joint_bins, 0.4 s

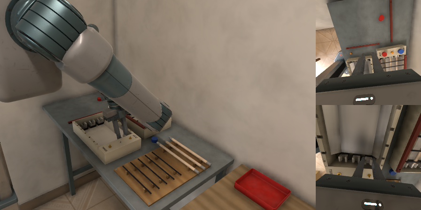R joints 45 2 -89 90 38 -97 -2, 439 79 36, 10 -14 -98, 99 0 10, 27. L joints 31 64 -38 117 -113 95 -49, 478 419 220, 0 0 -100, 100 1 0, 25. Torso joints 919. Base. Camera -103 -767 725, 60 66 -45, 76 -65 5

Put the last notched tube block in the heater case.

125 141 141 131 143 150 112 34 128 128 128 128 128 128 128 50 128 128 128 128
